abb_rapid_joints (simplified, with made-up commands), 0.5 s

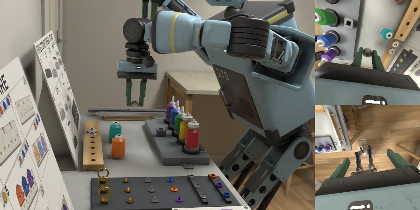R joints 160 35 -90 100 -52 105 -109, 406 -148 336, 0 0 -100, 0 -100 0, 110. L joints 135 43 -103 94 -79 88 -47, 546 241 108, 1 0 -100, 99 -12 1, 27. Torso joints 383. Base. Camera 821 1285 383, -30 -92 -25, -95 30 7
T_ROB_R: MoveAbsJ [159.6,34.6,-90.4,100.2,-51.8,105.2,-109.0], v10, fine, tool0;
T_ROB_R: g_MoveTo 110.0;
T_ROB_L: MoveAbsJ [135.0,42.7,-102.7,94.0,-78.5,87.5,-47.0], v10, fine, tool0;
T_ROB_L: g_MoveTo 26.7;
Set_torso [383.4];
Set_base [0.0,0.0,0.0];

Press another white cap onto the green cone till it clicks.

T_ROB_R: MoveAbsJ [159.8,34.5,-90.3,100.1,-51.7,105.4,-109.1], v10, fine, tool0;
T_ROB_L: MoveAbsJ [144.0,59.7,-101.3,113.8,-74.1,94.8,-43.1], v300, fine, tool0;
T_ROB_L: g_MoveTo 15.7;
Set_torso [382.3];
Set_base [0.0,0.1,0.0];
